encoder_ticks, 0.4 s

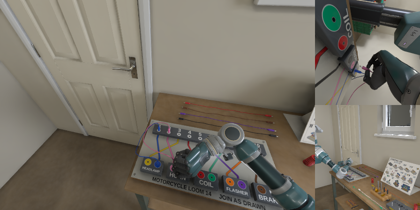R joints 34 41 -46 110 117 -83 -144, 353 18 937, 9 86 -50, -99 10 0, 0, tips 16 36 106, 19 55 108, 7 45 62, -10 43 55, -22 42 51. Torso joints 707. Base. Camera 132 16 1433, 70 18 -69, 24 -97 0
2430,2516,1525,3302,3375,1108,408,0,16,36,106,19,55,108,7,45,62,-10,43,55,-22,42,51,707,0,0,2048

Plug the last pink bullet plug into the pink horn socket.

2411,2491,1518,3248,3385,1098,372,1,17,41,103,20,50,105,7,45,62,-10,43,55,-21,41,51,707,0,0,2048
